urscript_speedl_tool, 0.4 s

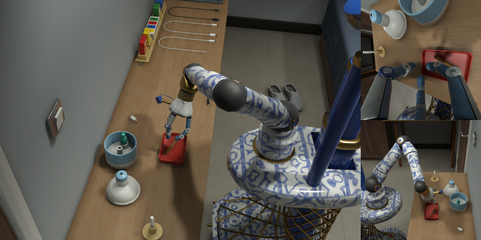R -5 1138 1041, -31 84 -44, 53 54 66, 28, tips 0 -22 146, 19 11 147, -19 11 147. Base. Camera 1257, 2 71 70, 100 -2 0

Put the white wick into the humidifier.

speedl(in_tool([-0.108, -0.172, 0.092, -0.37, 0.13, 0.43]), a=5)
rq_move(205)
set_thumb([0.000, 0.000, 0.000])
set_index([0.000, 0.000, 0.000])
set_middle([0.000, 0.000, 0.000])
set_base([0.000, 0.000, 0.000])
